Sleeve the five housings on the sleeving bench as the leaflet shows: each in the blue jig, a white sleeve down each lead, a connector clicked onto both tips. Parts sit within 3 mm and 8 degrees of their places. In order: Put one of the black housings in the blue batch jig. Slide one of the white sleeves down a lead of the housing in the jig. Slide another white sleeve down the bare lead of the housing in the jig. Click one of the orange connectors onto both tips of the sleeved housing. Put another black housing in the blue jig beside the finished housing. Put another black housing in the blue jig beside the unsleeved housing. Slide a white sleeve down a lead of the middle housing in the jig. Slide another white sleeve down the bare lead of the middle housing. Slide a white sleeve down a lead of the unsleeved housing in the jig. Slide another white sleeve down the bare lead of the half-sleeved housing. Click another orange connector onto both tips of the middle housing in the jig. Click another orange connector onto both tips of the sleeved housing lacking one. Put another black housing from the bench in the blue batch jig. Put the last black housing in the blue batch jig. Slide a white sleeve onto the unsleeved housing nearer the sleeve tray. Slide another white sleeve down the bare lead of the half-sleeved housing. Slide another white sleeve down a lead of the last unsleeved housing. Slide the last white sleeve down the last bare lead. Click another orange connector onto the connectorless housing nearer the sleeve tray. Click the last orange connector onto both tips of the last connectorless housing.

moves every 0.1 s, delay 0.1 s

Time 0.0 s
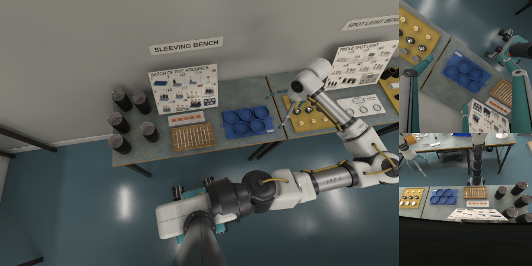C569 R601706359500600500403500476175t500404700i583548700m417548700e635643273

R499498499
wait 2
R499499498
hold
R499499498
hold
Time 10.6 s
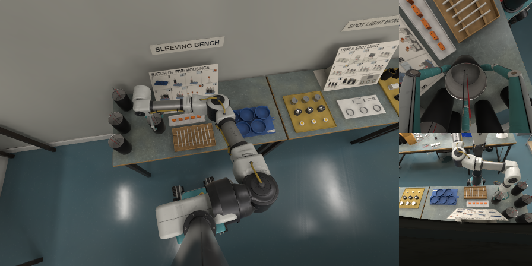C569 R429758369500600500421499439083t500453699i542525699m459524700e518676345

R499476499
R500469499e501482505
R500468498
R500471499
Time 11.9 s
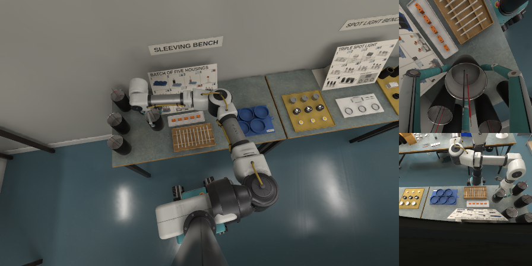C569 R430745369500600500421500439083t500453699i542525699m460524700e519669347

B497487445
B496485436
B495485432
B495487434
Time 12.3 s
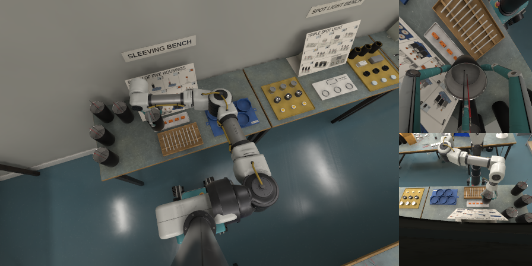C569 R430745369500600500421500439083t500453699i542525699m459524700e517669347

B496489442
B497491455
B498494472
hold
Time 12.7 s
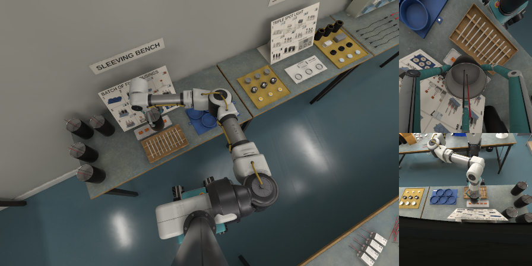C569 R428745369499600500421499439083t500453699i542525699m459524700e516669347

hold
hold
hold
hold
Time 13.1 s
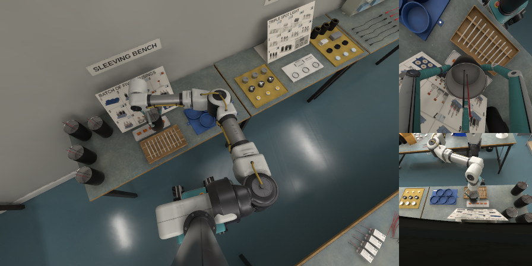C569 R428745369500600500421500439083t500453699i542525699m459524700e518669347

hold
Ri473481494
hold
hold
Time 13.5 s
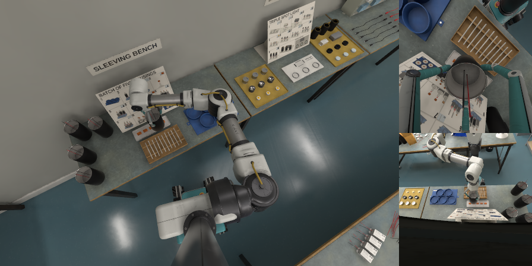C569 R429745369500600500421500439083t500453699i542525699m460524700e519669347

R506498502500499500500
R515498506500497500500
R530498513500495500500
R545498519500492500500
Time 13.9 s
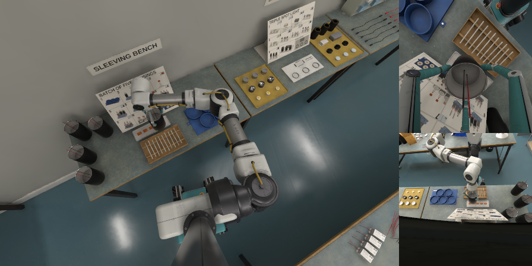C569 R432745370500600500422499438083t500452699i542525699m460524699e521669347

R559498526500490500500
R569498530500487500500e559496507
R574498533500487499500e563494503
R576498533500486499500e561494500
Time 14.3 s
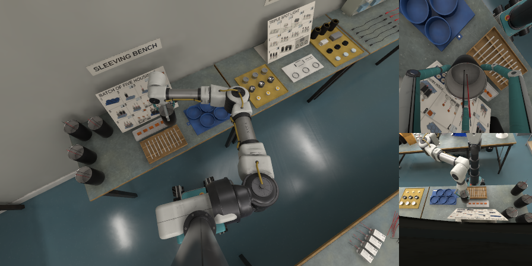C569 R452745379499600500430499428083t500452699i542525699m460524699e537669350

R574499532500487499500e557494497
R571501530500487499500e552495495
R560503526500489499500e542496494
R547504521500491499500
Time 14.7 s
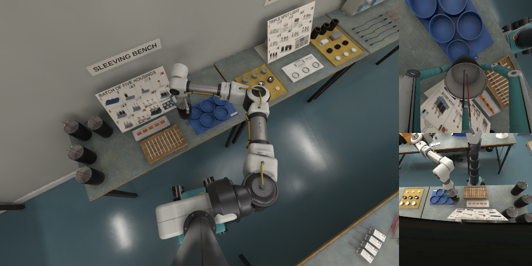C569 R476746390500600500442500419083t500452699i542525699m460524699e556667349

R529505513
R516505506500497499500
hold
R502500500
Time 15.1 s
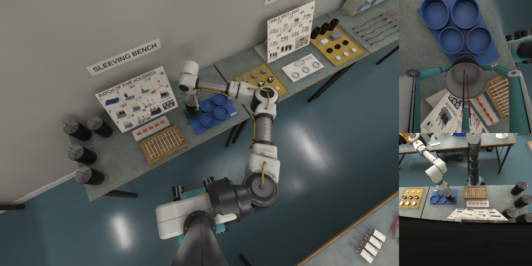C569 R486748395500600499447500415083t500452699i542525699m460524699e564666347

R500498499501500500500
hold
hold
hold
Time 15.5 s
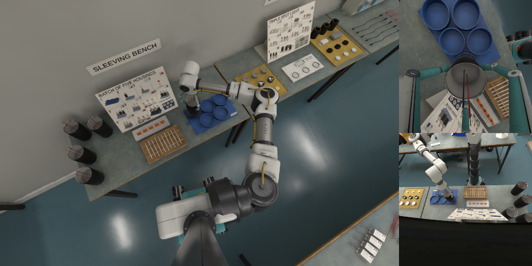C569 R487748395500600500448500415083t500452699i542525699m460524699e565667347

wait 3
R499501498
R499506498
R499514498m525482494
R499519498
R499518498
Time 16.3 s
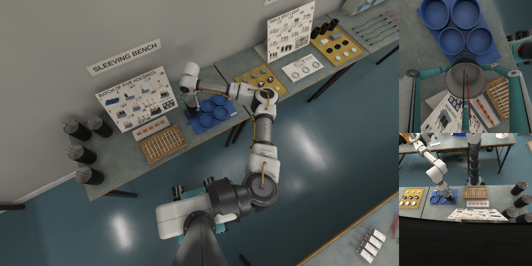C569 R487751395500600500448500415083t500452699i542525699m460523699e565668347

R499513498
R499506499
hold
hold
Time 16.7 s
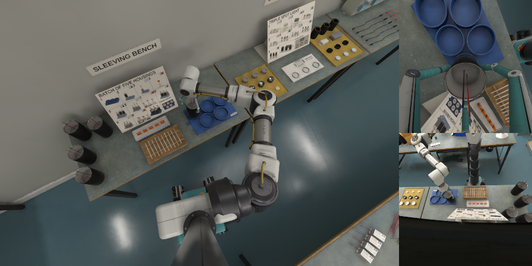C569 R487756395500600500448500415083t500452699i542525699m459523699e564671347

R499499498
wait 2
R499500499t500511499i486491498m513492498
Rt500501500i500501500m500501500
Rt500499500i501501500m499501500
Rt500499500i501501500m499501500
R499499498t500499500i501501500m498500500
Rt500498500i502501500m498501500
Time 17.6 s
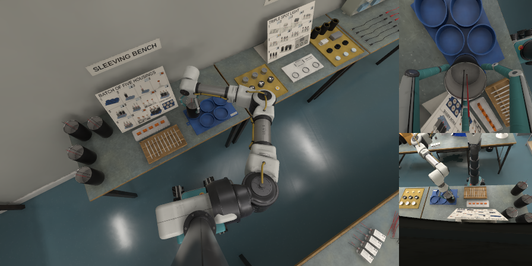C569 R486757395500600500448500415088t500449699i545526699m458524699e564671347

Rt500492500i506504500m492505500
Rt500489500i507504500m491506500
Rt500493500m493504500
Rt500499500
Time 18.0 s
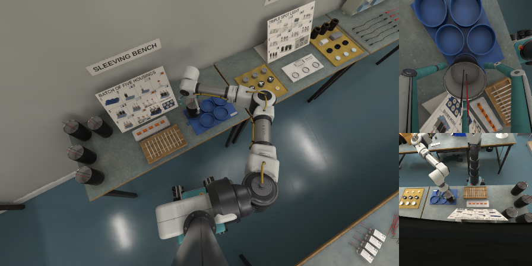C569 R486756395500600500448500415106t500439699i551529699m450529699e564671347

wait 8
R500494499
R500487499
R501475497
R502465494500501500500t500504500i497498500m503499500
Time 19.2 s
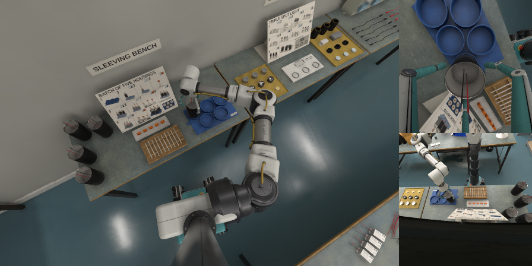C569 R487754395500600500448500415107t500440699i552530699m448530699e564670347

R504456489500502500500t500510500i492495500m508496500e514478500
R507451483500503500500t500513500i489494500m511494500
R511449477500504500500t500513500i489494500m510494500
R514451472499505500500t500512489i489494491m510494492
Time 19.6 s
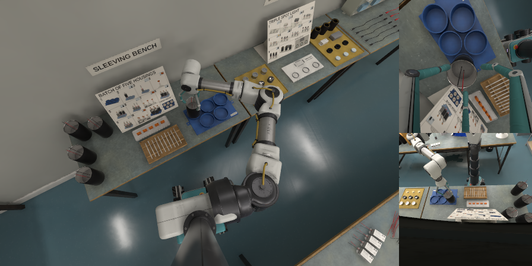C569 R488740391500600501446500416085t500452699i542525699m458525699e568664347

R511457469499506500500t500512479i490494481m510494482
R506465469499506500500t500512472i490494471m510494473
R493481470499507499500t500511481i491495479m509494478
R481495472499507499500t500510491i491495489m509495487
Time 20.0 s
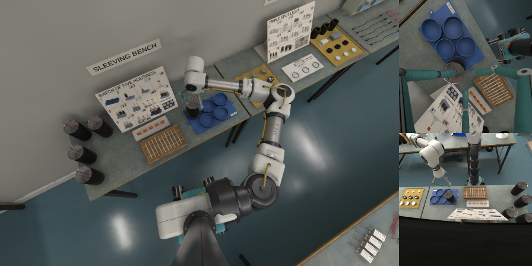C569 R492727382499600501440500420049t500470672i526515673m473516675e576658345

R468511473499506499500t500509498i492495497m508495496
R459521475500506500500t500507499i491495499m508495499e472511508
R455527476500506500500t500505500i495497500m505497500
R453529476500507500500t500505500i496498500m505498500
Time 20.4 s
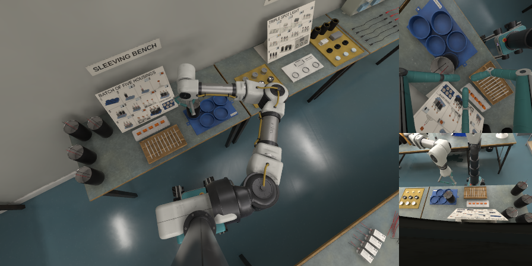C569 R481730373500600500434500425025t500481667i516509667m483509668e570659347

R453530476500507500500t500502499i498499499m502499499
R453530476500507500500t500506496i493496496m507496496
R453530476500506501500t500502499i498499499m502499499
R453530476500506501500t500504499i496497498m505497498
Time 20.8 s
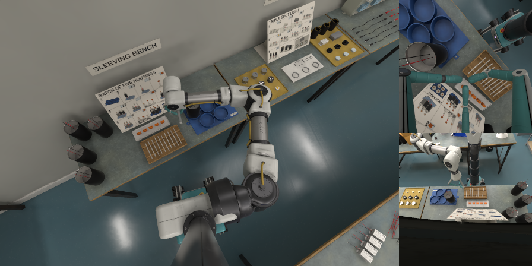C569 R466741366501600500428500430012t500487665i510506665m489506665e557665349

R453530476501506501500t500498503i503502503m498501503
R453529476501506500500t500498502e458518497
R453529475501506500500i503502502m497502502e457517495
R453529476500507500500
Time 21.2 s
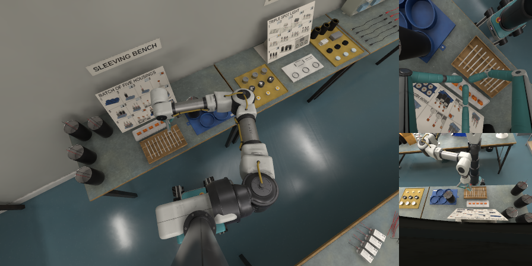C569 R450751358501600500423500436015t500486667i512507668m488507668e543672349

R453530476500507501500
R454530476500507501500
R454530476501506501500
R454529476501506500500
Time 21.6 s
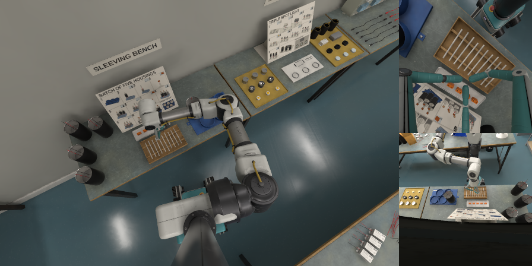C569 R435762351500600499418500442017t500485667i513508668m487507668e528679346

R453530476501506500500
R453530476501506501500
R457531477501506501500
R462531480501506501500e461514477
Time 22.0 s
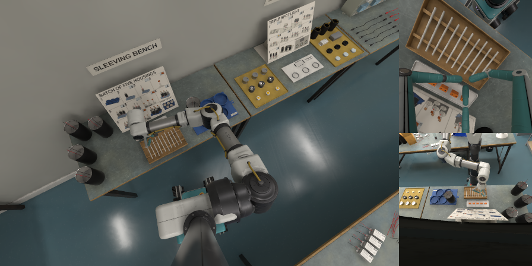C569 R420772343500600500415500448017t500485667i513508668m487507668e512686340

R471531484
R478528489500503501500
R488523493
R494515497
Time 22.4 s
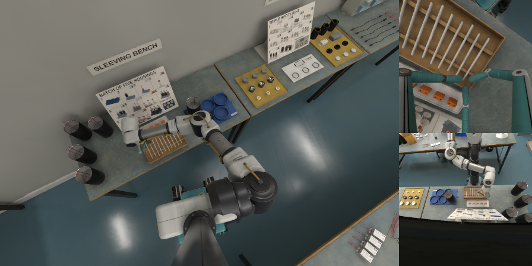C569 R410783338500600499412500452017t500485667i513508668m487507668e501690333

R498509499
hold
hold
hold
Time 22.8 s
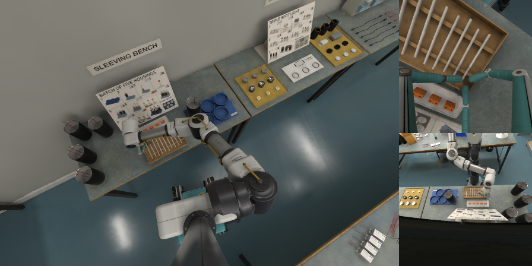C569 R409786338500600500412500452017t500485667i513508668m487507668e499692331

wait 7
R501499499
hold
hold
hold
R501502499
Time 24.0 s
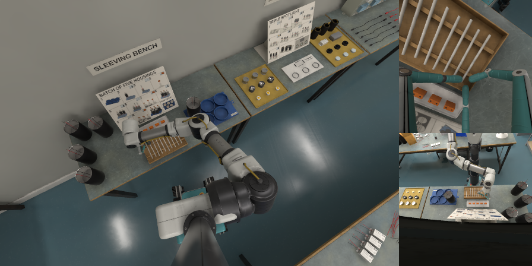C569 R410786338500600500412499452017t500485667i513508668m487507668e499692331

R502505499
R502507500
R502508500
hold
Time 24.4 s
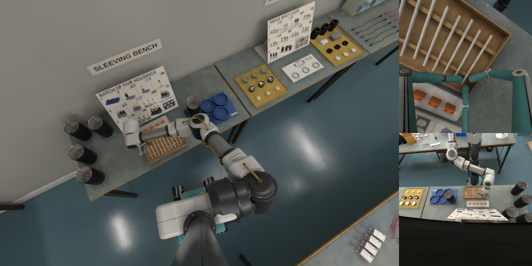C569 R410788338500600500412500452017t500485667i513508668m487507668e500693330

hold
hold
Rt500503500i498498500m502498500
Rt500505500i496497500m504497500
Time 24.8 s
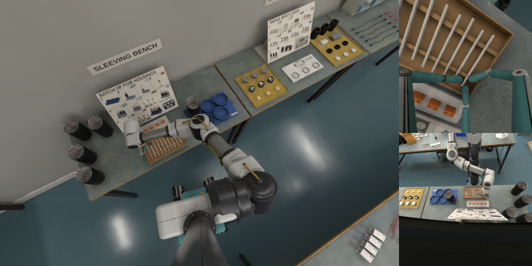C569 R410789339500600500412500452016t500486667i513508668m487507668e500694330

Rt500505500i496497500m504497500
Rt500505500i495498500m505498500
Rt500505500i495498500m505498500
Rt500499500i496497500m505497500
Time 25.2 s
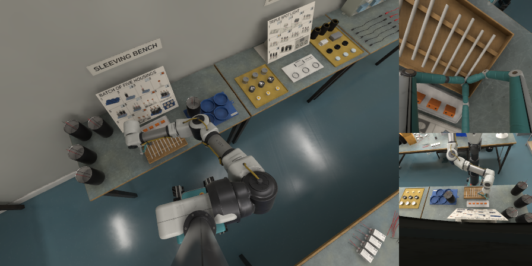C569 R410789339500600500412500452005t500492668i507505668m493505668e500694330

Ri496497499m505496499
Rt500503498i498498498m502498497
Rt500507497i496498497m504497496
Rt500507497
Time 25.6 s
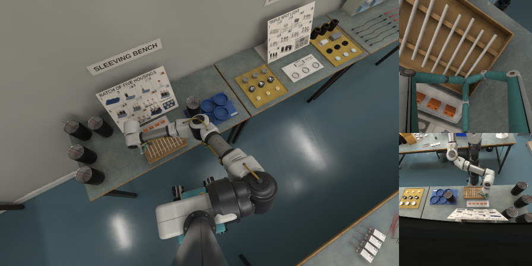C569 R410789339500600500412500452001t500491667i505504668m495504668e500694330

Ri496497497
hold
hold
R500496499
R500492499
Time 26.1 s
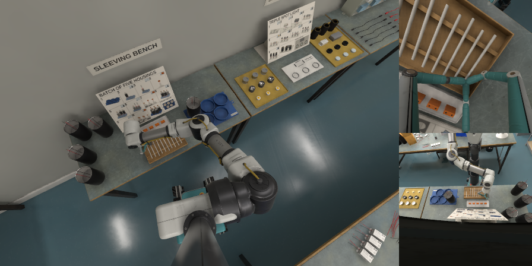C569 R410789339500600500412500452000t500493666i505504668m495504668e500694330

R503484502502500500500
R508476505503500501500
R518466512506499503500
R527457519508498505500
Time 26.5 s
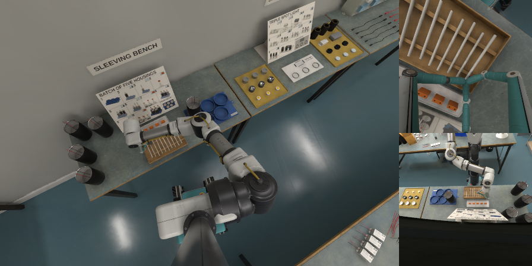C569 R412783340499600502412500452000t500493666i505504668m495504668e502692332

R538451526511497507500e555477533
R545447532514497508500
R549446534516497509500
R550446535517497510500
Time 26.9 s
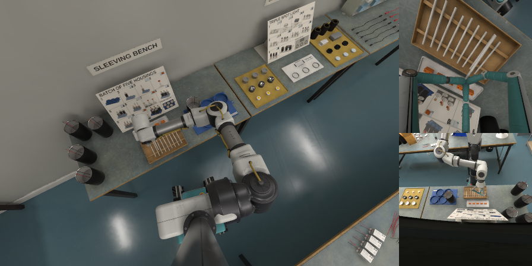C569 R424767350490598516414500450000t500493666i505504668m495504668e519685342

R550446535519496511500
R550447535521496513500
R551448534523496514500
R551448533524495516500
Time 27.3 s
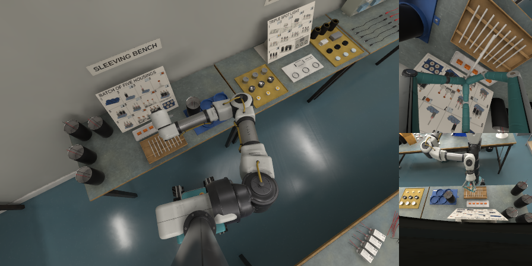C569 R440749364476590536416499446000t500493666i505504668m495504668e544678348

R551449534525495517500
R550449534526494519500e592496473
R550450535528494521500
R550450536529494522500
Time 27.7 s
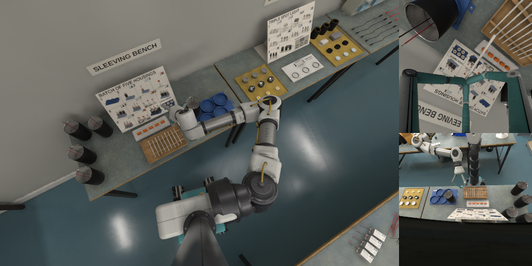C569 R455730377457569558419499441000t500493666i505504668m495504668e573676343

R551451536530494524500
R550452536530494524500
R545460532528494523500
R539467528525494520500e542515452
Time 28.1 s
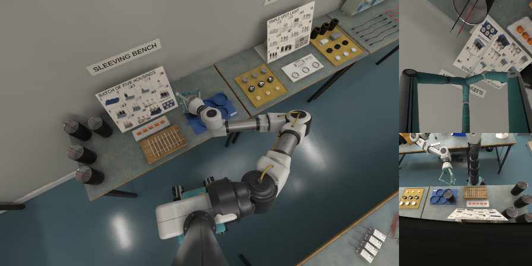C569 R471710391439532572423498436000t500494666i505504668m495504668e600678327

R532477524521494517500e527517462
R526485520517495514500e517516471
R519495515512496510500e509515480
R511500509
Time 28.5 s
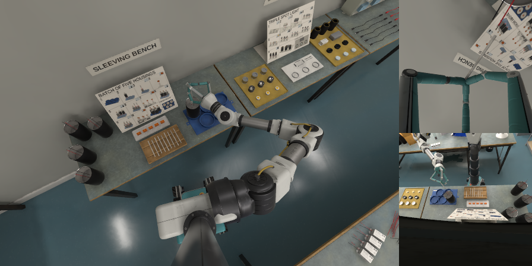C569 R481700399431502573427499431000t500494666i505504668m495504668e611683313

R504502504504498503500
hold
R498500499
hold
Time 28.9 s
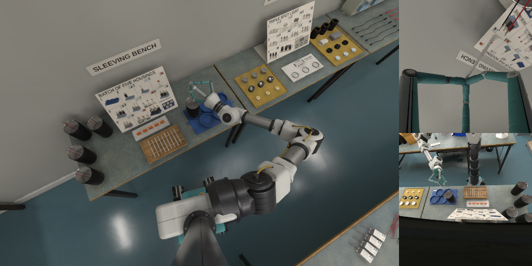C569 R483701401430496571429500430000t500494666i505504668m495504668e612686310

hold
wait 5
R498497497
hold
hold
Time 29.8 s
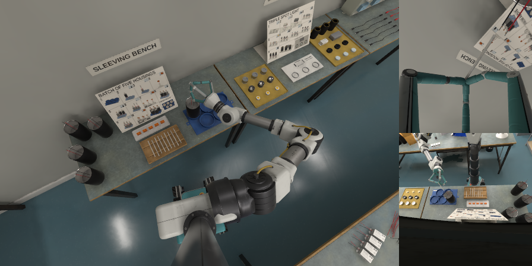C569 R483701401430496571429500430000t500494666i505504668m495504668e612686311

R498498498
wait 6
R499500498
R499501498
R499503498
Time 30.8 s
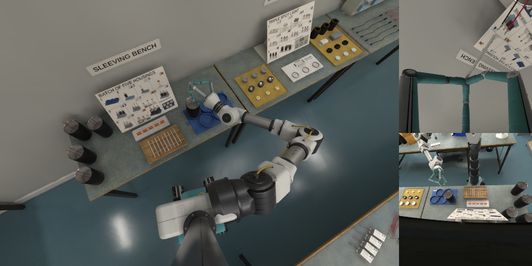C569 R483701401430496571429500430000t500494666i505504668m495504668e612686311

R499504498
R499506498
R499507498
R499508498
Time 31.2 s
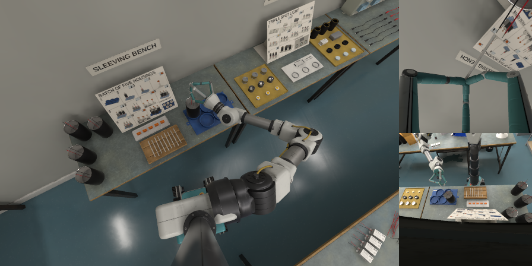C569 R483702400430496571429500430000t500494666i505504668m495504668e612687310

R499508498
R498507498
hold
hold
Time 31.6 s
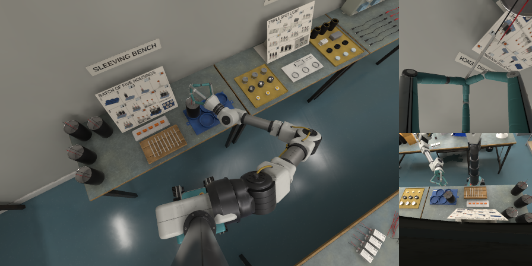C569 R483706400430496571429500430000t500494666i505504668m495504668e611688310

hold
hold
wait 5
R499507498
R499517498
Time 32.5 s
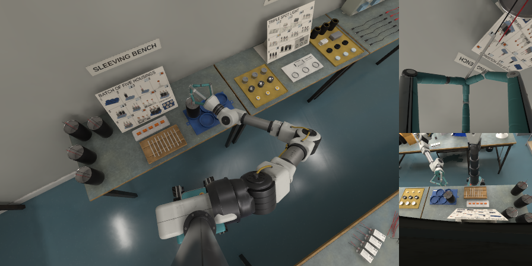C569 R483706400430496571429500430000t500494666i505504668m495504668e611688310

R499531498
R499540497
R500547497
R500547497
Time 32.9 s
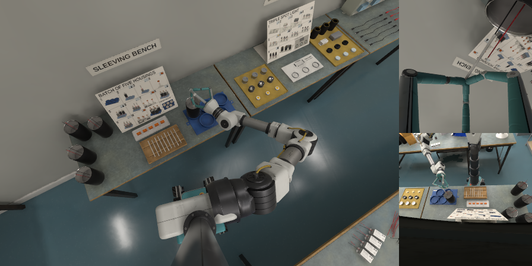C569 R483717400430496571429500430000t500494666i505504668m495504668e609691310

R499537498
R499526499
Rt500501499i499498497m501498497
R499505498t500497501i503500499m497500499
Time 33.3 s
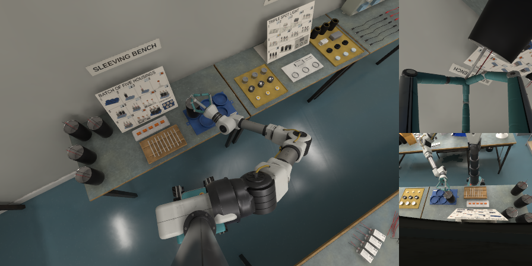C569 R483729400430495571429500430000t500493666i505504668m495504668e606696310

Rt500494501i506502500m494502499
Rt500494501i506502500m494502500
Rt500496501i504502501m495502501
Rm498501500
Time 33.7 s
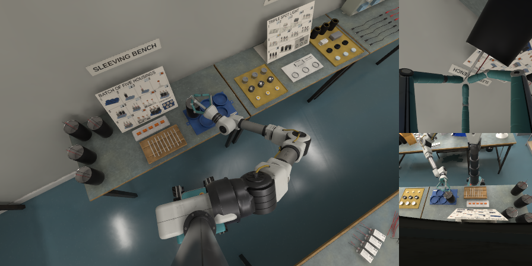C569 R483730400430496571429500430012t500487667i511506667m489506667e606697310

hold
Rm501500500
Rt500501500
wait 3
R501498497
R501499494499501499500t500498500i501501500m498501500
